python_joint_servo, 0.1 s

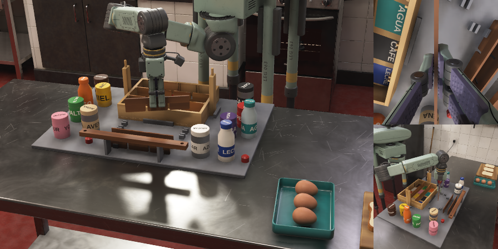R joints 51 107 -71 106 -68 102 -66, 668 42 995, 1 0 -100, 81 58 0, 3. Torso joints 613. Base. Camera 1924 971 1738, -74 -49 -47, -54 84 -3
arm.servo_j([0.893, 1.872, -1.240, 1.849, -1.186, 1.786, -1.145])
arm.gripper.move(0.003)
torso.move(0.613)
base.move(0.000, 0.000, 0.000)

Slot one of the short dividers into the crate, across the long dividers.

arm.servo_j([0.916, 1.850, -1.198, 1.907, -1.169, 1.806, -1.255])
arm.gripper.move(0.000)
